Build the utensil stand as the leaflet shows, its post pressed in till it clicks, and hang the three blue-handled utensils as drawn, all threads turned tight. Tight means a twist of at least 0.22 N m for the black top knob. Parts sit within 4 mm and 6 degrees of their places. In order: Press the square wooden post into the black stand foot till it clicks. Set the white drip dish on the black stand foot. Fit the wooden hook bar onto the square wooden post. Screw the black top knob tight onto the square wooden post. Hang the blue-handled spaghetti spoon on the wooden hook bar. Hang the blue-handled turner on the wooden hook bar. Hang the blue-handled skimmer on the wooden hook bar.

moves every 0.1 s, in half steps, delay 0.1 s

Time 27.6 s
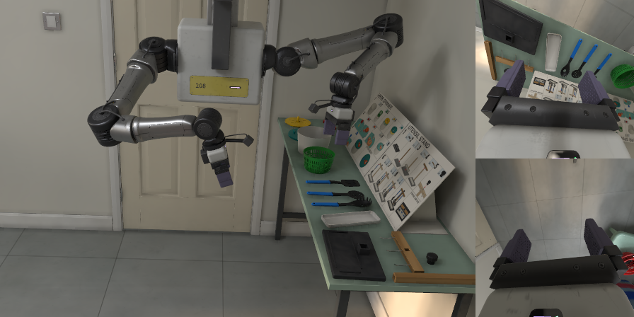C526 R498679580532594509511506401094e406650599 L587662626494600492480507598094e635581688

hold
B500503495
B500510484
B500519468
B499527453
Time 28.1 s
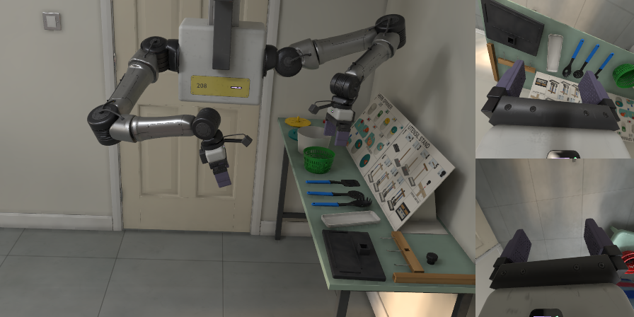C526 R496679580532594507506506400094e406650603 L587662621494600492485507599094e638581681

B497534441
B496539434
B494541430
B492539432
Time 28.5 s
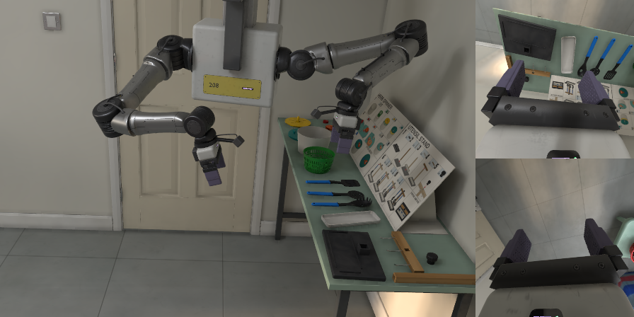C526 R492679581533594502490506401094e406650616 L588662607493600494501507600094e647582662

B491536437
B491530447
B492522460
B494513475
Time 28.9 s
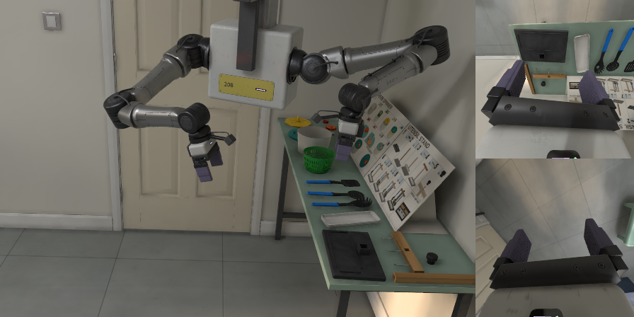C526 R487679586533594496471506404094e410650639 L587661593492600495520507598094e655582632

hold
hold
hold
hold
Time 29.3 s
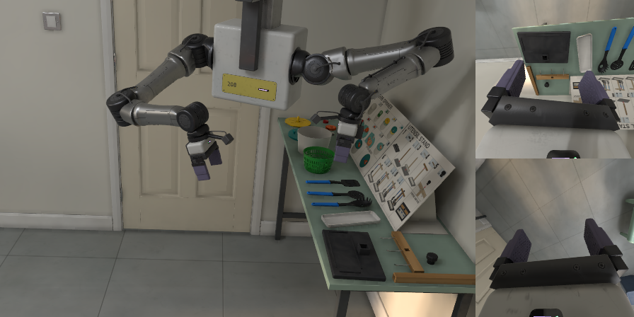C526 R486679587532594495469506405094e410650642 L586662592492600495522507597094e655581630

hold
hold
hold
L512510493498500501460
L530520483497500500460
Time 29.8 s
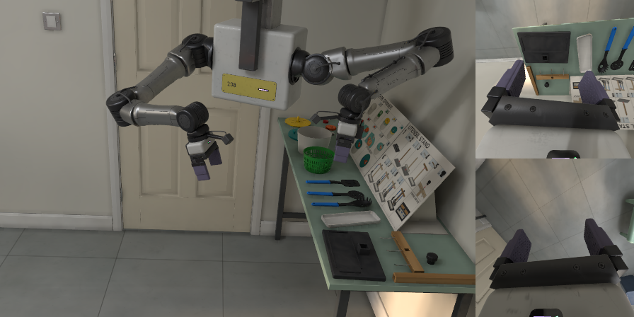C526 R486679587532594495470506405094e410650641 L586662592492600495522507597094e655581630

L549532469490502497460
L565544457483502498500
L576550451479500496460
L581552447478498494463
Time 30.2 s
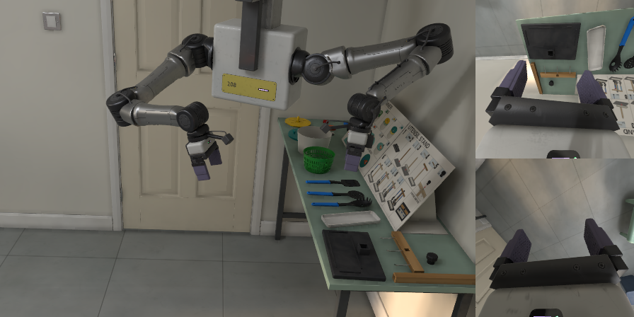C526 R486679587532594495469506405094e410650641 L596668586492599488523513596083e655579632

L582552446478496491500
L583554448479494488500
L583554448484490485500
L585554449487488482500
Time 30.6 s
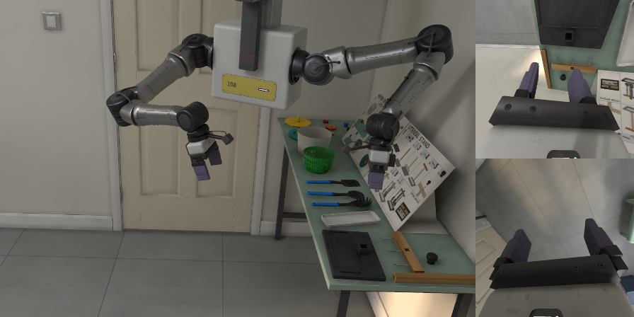C526 R486679587532594495469506405094e410650641 L614680575499596473522527594047e656582632

L585556449493484480500
L584556452499482478500
L584556452503480478500
L584556455509480478500
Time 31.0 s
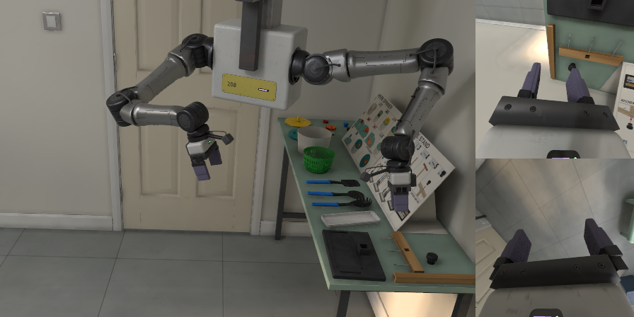C526 R486679587532594495469506405094e410650641 L632692564515594469516529594046e658592628

L584560455516480478500
L583560458519480478500
L581562462523482480500
L578564464525484484500
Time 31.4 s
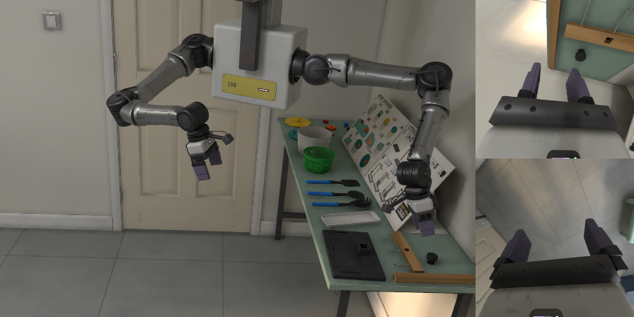C526 R486679587532594495469506405094e410650641 L653706554536592485504515599046e657616621

L572566469522486489500
L562564473514490492500
L545554484508496494500
L526538491
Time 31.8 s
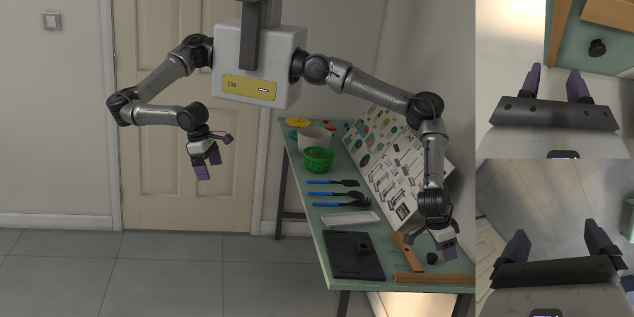C526 R486679587532594495469505405094e410650641 L667719548543590500497501600046e653633617

L512520496
hold
hold
hold
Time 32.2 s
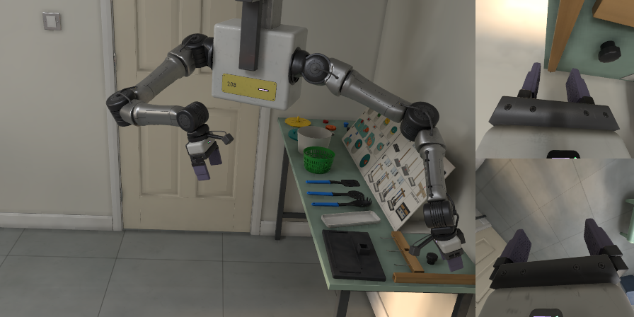C526 R486679587532594495469506405094e410650641 L671724547544590501497500600046e650638616

hold
L503512500
L507526502
L510540503
L516548501
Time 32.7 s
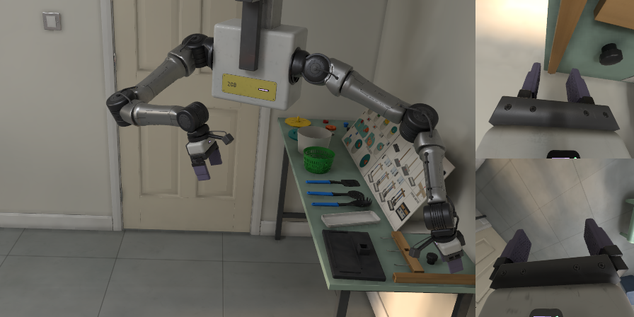C526 R486679587532594495469506405094e410650641 L672728548544590501497500600046e648642615

L518550501
L517542502500498500460
L513528500500500500460
L509518498500500500460
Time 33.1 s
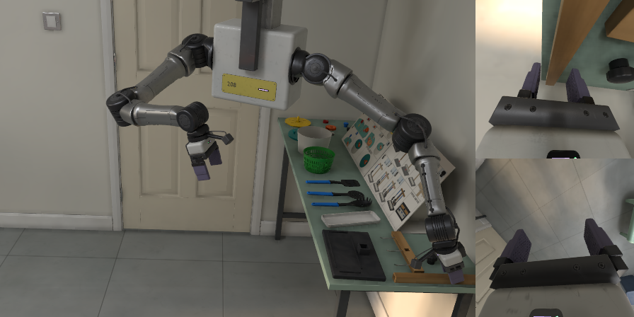C526 R486679587532594495469506405094e410650641 L675737548544590502496500600046e644650613

L506508501
L501502502500500500461
hold
hold
